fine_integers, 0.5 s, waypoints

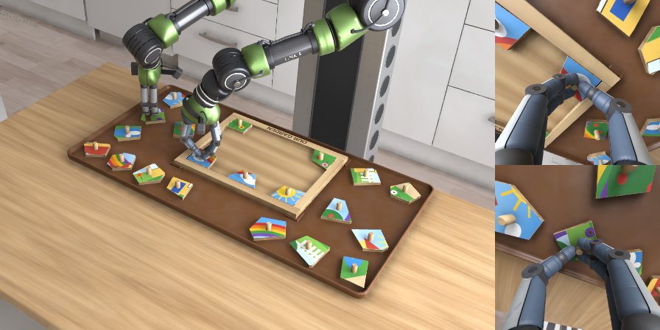R 317 -355 34, 0 0 -100, 86 52 0, 1, tips 0 -11 146, 12 8 147, -12 7 147. L 404 -131 41, 0 2 -100, 51 -86 -2, 0, tips 0 9 146, 12 -7 147, -12 -9 147. Base. Camera 1420 594 963, -68 -40 -61, -53 85 4
31653,-35546,3417,15420,27366,-40,133,0,-1091,14580,1151,817,14740,-1151,688,14740,40450,-13090,4082,-30077,-8222,-83,48,0,933,14557,1152,-731,14711,-1151,-920,14662,0,0,0

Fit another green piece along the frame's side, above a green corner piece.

31677,-35510,7503,15423,27375,-22,0,0,-932,14440,1152,699,14596,-1151,608,14613,40607,-13275,3930,-30163,-8247,-156,0,0,635,14455,1152,-512,14647,-1152,-634,14563,-5,2,0
